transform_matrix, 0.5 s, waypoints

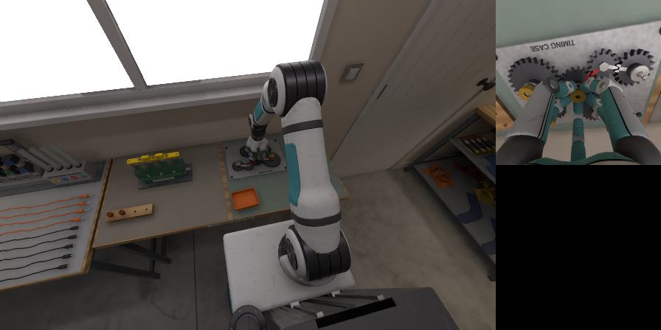R 589 3 50, 0 0 -100, 89 46 0, 20, tips 0 -18 147, 17 -6 146, 10 15 146, -11 14 146, -18 -5 146. Base. Head -12 56. Camera 13 172 854, 54 -12 -83, -21 -98 0
matrix: -0.455 0.890 0.005 0.589 0.890 0.455 -0.004 0.003 -0.005 0.002 -1.000 0.050; gripper: 0.020; thumb: 0.000 -0.018 0.147; index: 0.017 -0.006 0.146; middle: 0.010 0.015 0.146; ring: -0.011 0.014 0.146; little: -0.018 -0.005 0.146
base: 0.000 0.000 0.000
head: -0.208 0.978

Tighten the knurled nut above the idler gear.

matrix: 0.537 0.844 -0.003 0.589 0.844 -0.537 -0.004 0.003 -0.005 -0.001 -1.000 0.050; gripper: 0.005; thumb: 0.000 -0.004 0.139; index: -0.001 0.000 0.136; middle: 0.000 -0.001 0.136; ring: -0.001 0.000 0.137; little: -0.001 -0.003 0.137
head: -0.210 0.978
